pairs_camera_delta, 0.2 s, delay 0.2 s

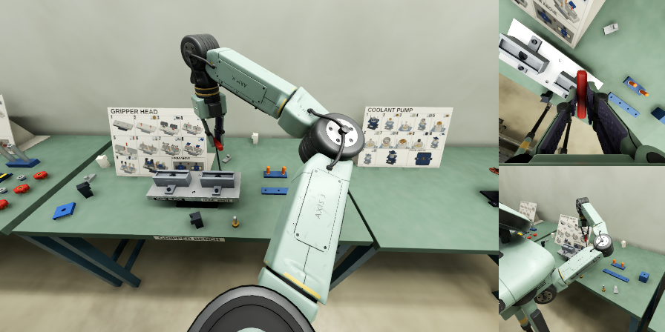R -114 -87 558, 0 75 66, 83 -37 42, 15. Base. Head 1 41. Camera 539, 0 -76 -65

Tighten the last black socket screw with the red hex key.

position x=+1 y=-1 z=+0 rotation rx=+0.0 ry=-38.3 rz=-33.1 grip=-15 | base forward=+0 left=+0 turn_left=+0.0
